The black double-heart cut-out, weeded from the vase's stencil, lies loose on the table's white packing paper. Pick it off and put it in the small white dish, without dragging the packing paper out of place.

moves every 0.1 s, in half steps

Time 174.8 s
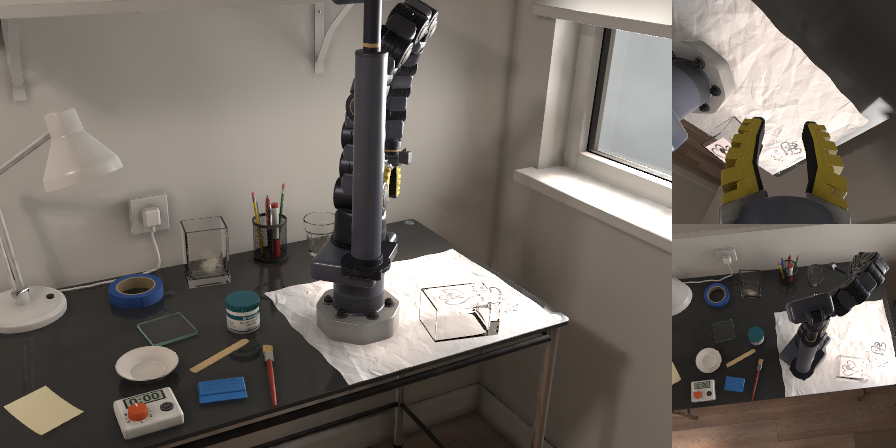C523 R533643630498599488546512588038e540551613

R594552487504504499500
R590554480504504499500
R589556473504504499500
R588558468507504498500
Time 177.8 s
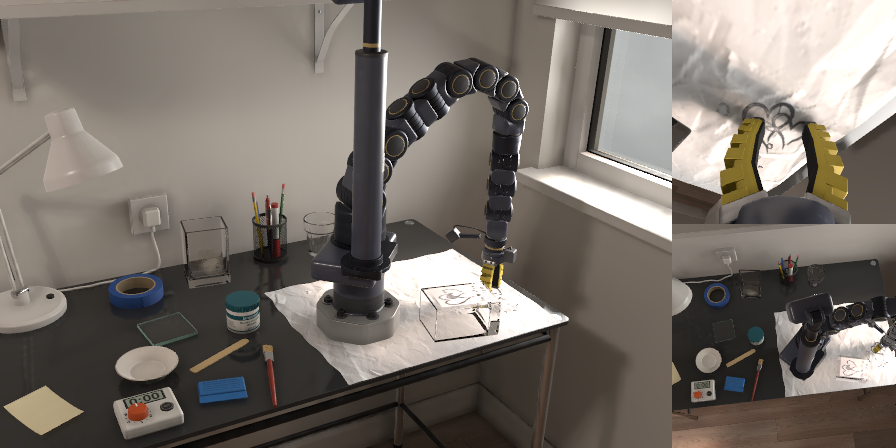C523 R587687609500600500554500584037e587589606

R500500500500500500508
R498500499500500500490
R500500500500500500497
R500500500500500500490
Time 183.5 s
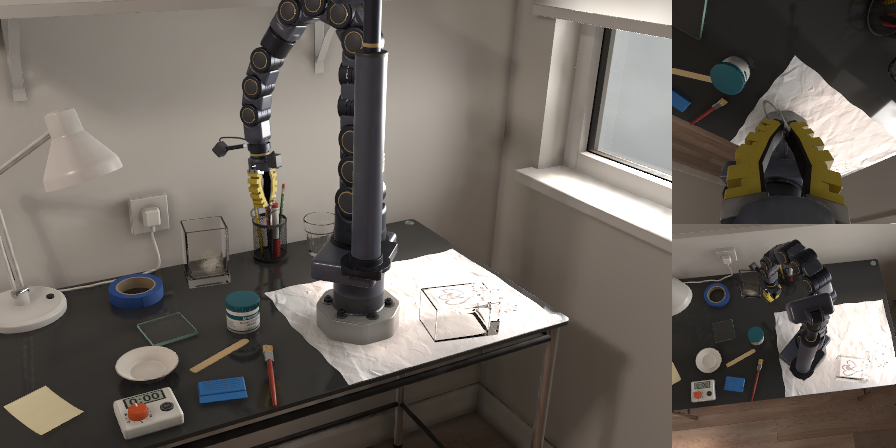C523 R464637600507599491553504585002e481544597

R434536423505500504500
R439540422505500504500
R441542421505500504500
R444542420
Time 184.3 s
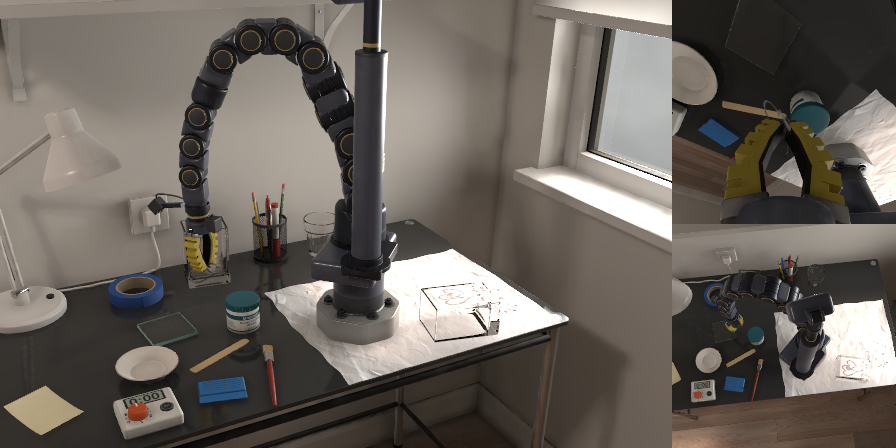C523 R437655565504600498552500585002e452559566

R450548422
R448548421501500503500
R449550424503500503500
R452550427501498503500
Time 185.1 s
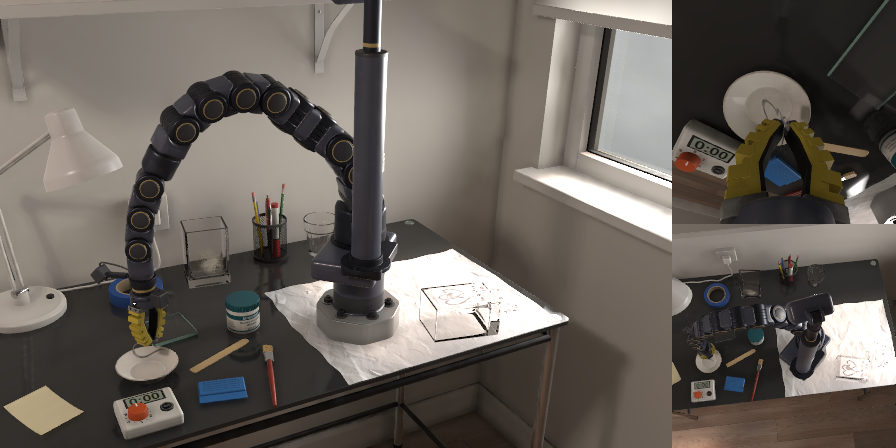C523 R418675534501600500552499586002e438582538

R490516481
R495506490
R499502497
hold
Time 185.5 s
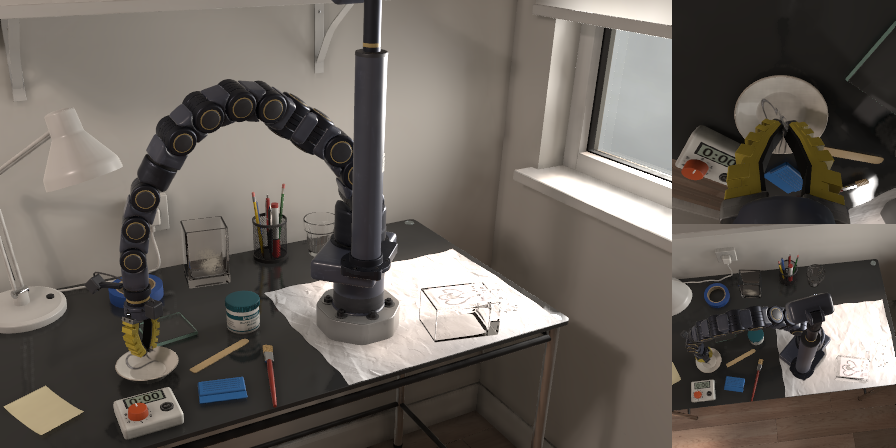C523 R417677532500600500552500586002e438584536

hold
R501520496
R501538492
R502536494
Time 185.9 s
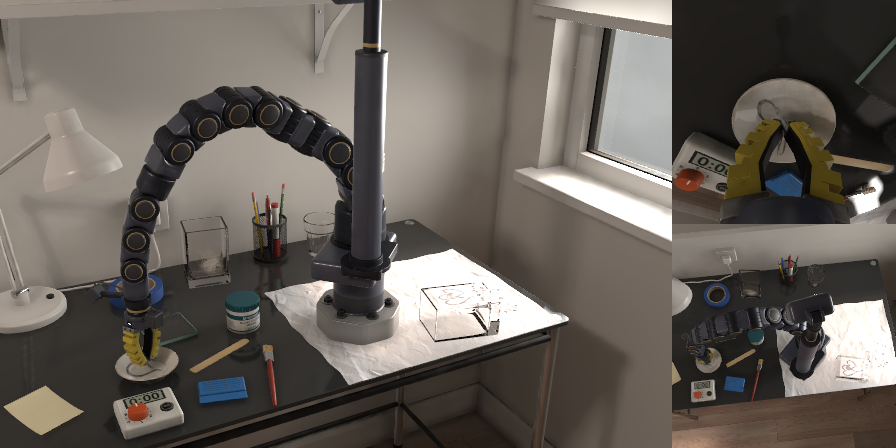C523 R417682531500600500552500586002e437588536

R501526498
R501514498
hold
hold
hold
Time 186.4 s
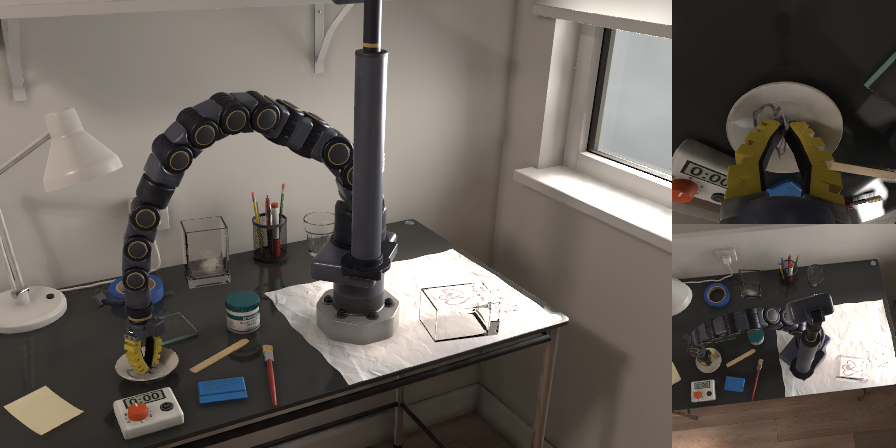C523 R417685530500600500552500585002e436591535

R498500499500498500526
hold
hold
hold
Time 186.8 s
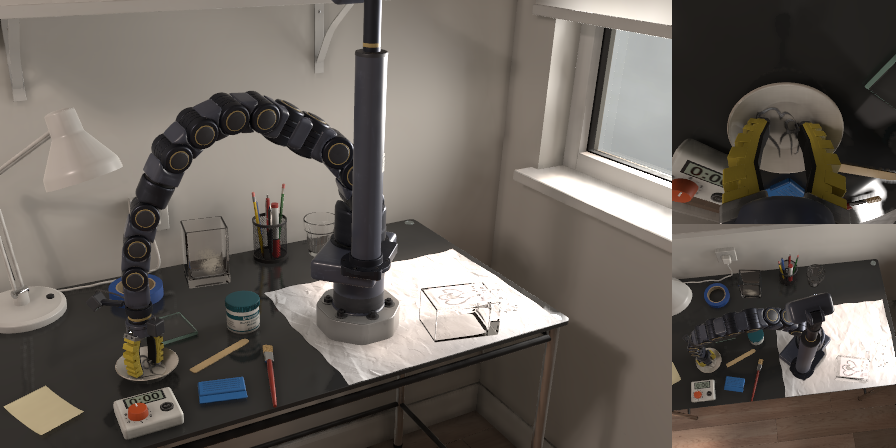C523 R417685530500600500551500586030e436591535

R500496500500500500514
R500490500
R500478500500500500508
R500460500
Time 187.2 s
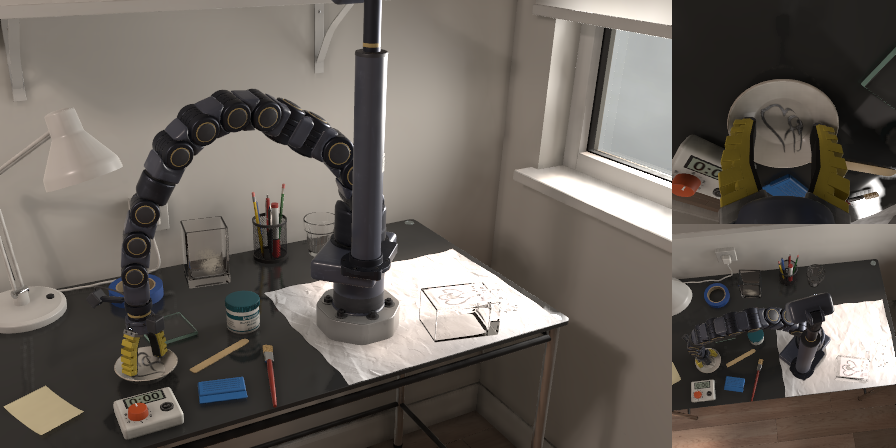C523 R417683530500600500551500586053e436589535

R500442500
R500430500
R500430500
R500444500
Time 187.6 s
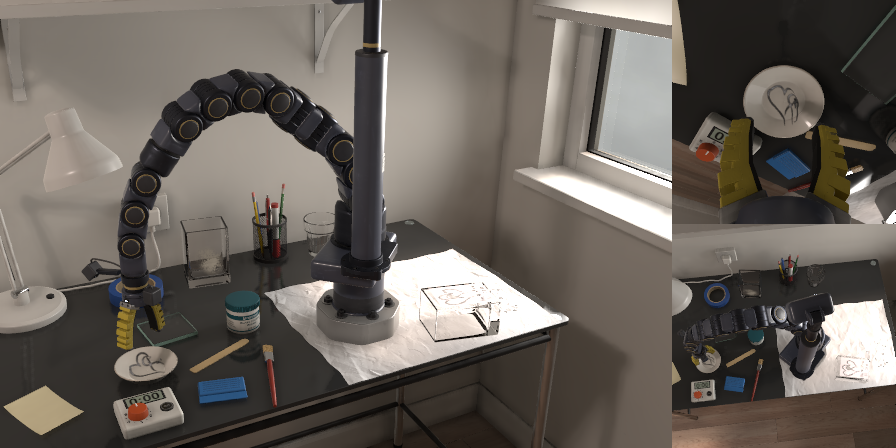C523 R417668530500600500551500586054e441577536

R500464500
R499486502
hold
hold
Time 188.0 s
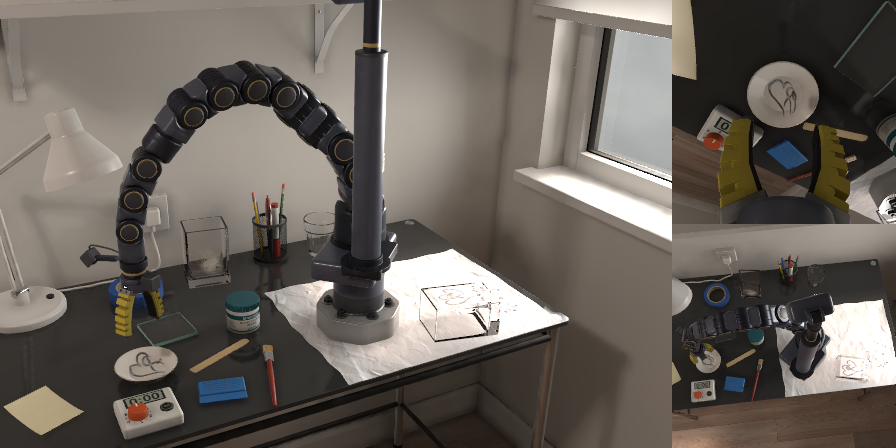C523 R417664531500600500551500586054e442573537

hold
hold
hold
hold
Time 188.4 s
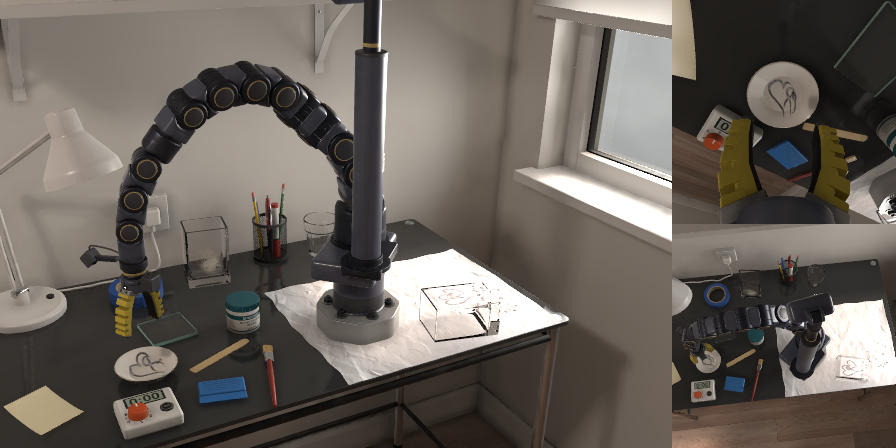C523 R417664531500600500551500586054e442573537

hold
hold
hold
hold
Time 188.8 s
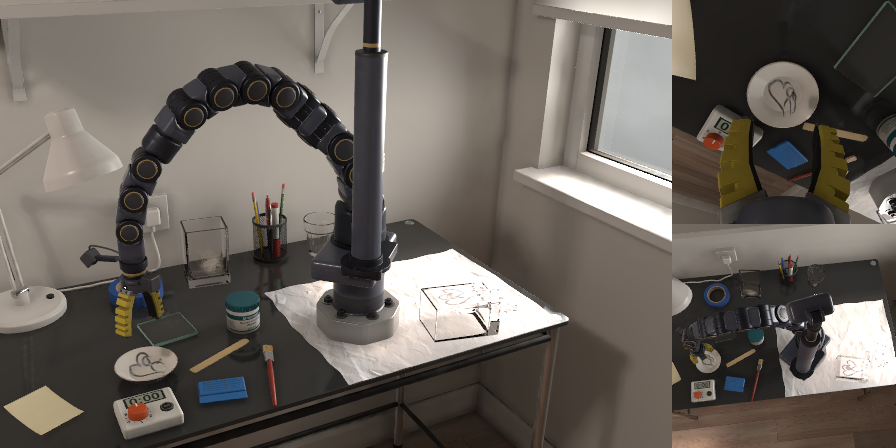C523 R417664531500600500551500586054e442574537

done
